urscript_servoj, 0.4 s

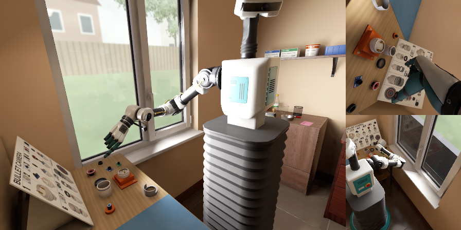R joints -5 55 114 44 -44 -55, 501 -428 154, 62 -45 -64, 51 85 -10, 72, tips 15 -12 123, 15 106 124, 6 44 75, -10 40 66, -22 39 60. Torso joints 389. Base. Camera 742 326 520, -64 -72 -28, -74 68 -5
servoj([-0.0929, 0.9550, 1.9937, 0.7758, -0.7640, -0.9654])
rq_move(64)
set_thumb([0.015, -0.012, 0.123])
set_index([0.015, 0.106, 0.124])
set_middle([0.006, 0.044, 0.075])
set_ring([-0.010, 0.040, 0.066])
set_little([-0.022, 0.039, 0.060])
set_torso([0.389])
set_base([0.000, 0.000, 0.0000])

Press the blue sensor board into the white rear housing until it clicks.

servoj([-0.0614, 1.0180, 1.9833, 1.0073, -0.8688, -0.9519])
rq_move(65)
set_index([0.016, 0.106, 0.124])
set_ring([-0.010, 0.041, 0.067])
set_little([-0.021, 0.040, 0.061])
set_base([0.000, 0.000, 0.0001])
